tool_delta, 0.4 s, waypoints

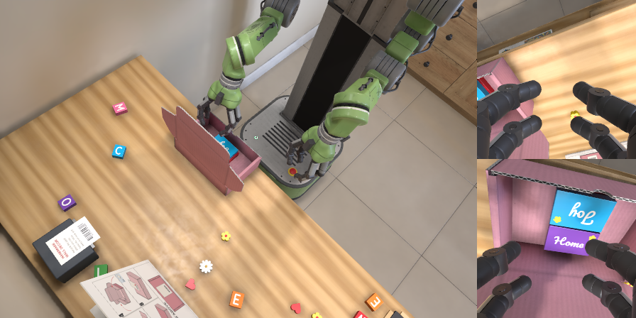R 60 1007 619, -17 93 -32, 86 -1 -50, 57, tips 19 -39 146, 18 34 147, -18 33 147, -18 -33 147. L 288 938 458, -21 97 -13, 38 -4 -92, 28, tips 18 22 147, 18 -22 146, -18 -22 146, -18 22 146. Base. Camera 1140, 11 89 45, 99 -13 0

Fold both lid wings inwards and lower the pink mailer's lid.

R493448475486507468474t500514500i500489500m500488500r500512500 L462493500506505533501t500500500i500500500m500500500r500500500 B500500500
